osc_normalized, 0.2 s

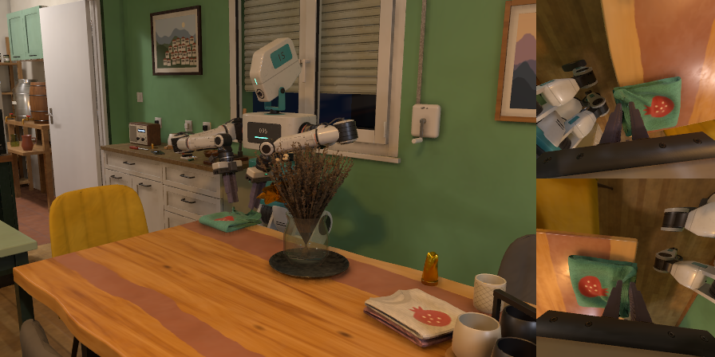R 361 18 841, 7 29 -96, -99 10 -4, 16. L 370 149 842, 1 -30 -95, 99 -10 4, 16. Base. Camera 1766 1462 1342, -73 -65 -20, -66 75 0

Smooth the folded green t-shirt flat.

[0.040, -0.003, 0.016, 0.009, 0.045, -0.002, 0.74, 0.040, -0.005, 0.020, 0.006, 0.044, 0.001, 0.75, 0.000, 0.000, 0.000]
